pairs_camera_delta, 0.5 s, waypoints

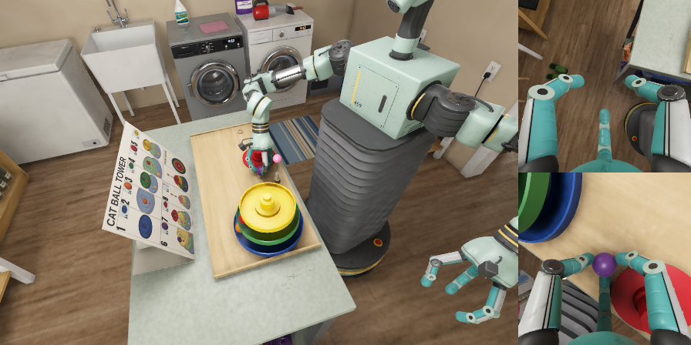R 11 -12 970, 4 91 42, -24 -40 88, 33, tips 0 -26 147, 23 13 147, -19 11 147. L 391 254 527, -44 79 43, -81 -55 17, 69, tips 0 43 146, 37 -21 146, -37 -21 146. Camera 759, -5 -67 -74

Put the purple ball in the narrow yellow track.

R: position x=-21 y=-8 z=-113 rotation rx=-1.4 ry=+2.9 rz=-0.2 grip=-15 thumb thumb_x=+0 thumb_y=+6 thumb_z=-2 index index_x=-7 index_y=-4 index_z=-2 middle middle_x=+6 middle_y=-3 middle_z=-2 | L: position x=+0 y=+0 z=+0 grip=+1 index index_x=+0 index_y=+0 index_z=+0 middle middle_x=+0 middle_y=+0 middle_z=+0
